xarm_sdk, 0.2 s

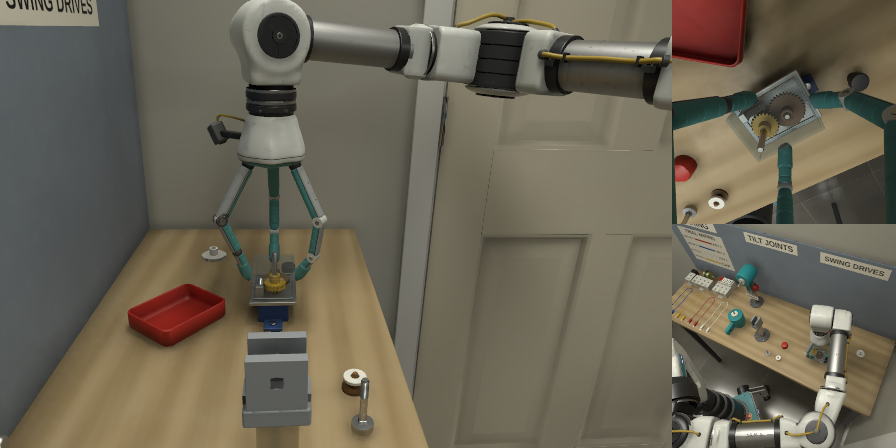R 582 -32 63, 0 0 -100, -35 -94 0, 57, tips 0 -35 198, 28 17 199, -31 19 199. Base. Camera 174 432 361, 52 -78 -36, -82 -56 3
arm.set_servo_cartesian([582.0, -32.4, 63.5, 179.9, -0.1, -20.7])
arm.set_gripper_position(276)
arm.move_thumb(0.0, -35.5, 198.4)
arm.move_index(28.1, 16.6, 199.0)
arm.move_middle(-30.9, 19.2, 199.3)
base.move(0.0, 0.0, 0.0)

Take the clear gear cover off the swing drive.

arm.set_servo_cartesian([580.6, -31.5, 68.3, 180.0, -0.2, -20.6])
arm.set_gripper_position(203)
arm.move_thumb(0.0, -11.7, 192.5)
arm.move_index(-2.7, -1.1, 188.3)
arm.move_middle(-0.1, -0.2, 189.4)
base.move(0.0, -0.1, 0.0)
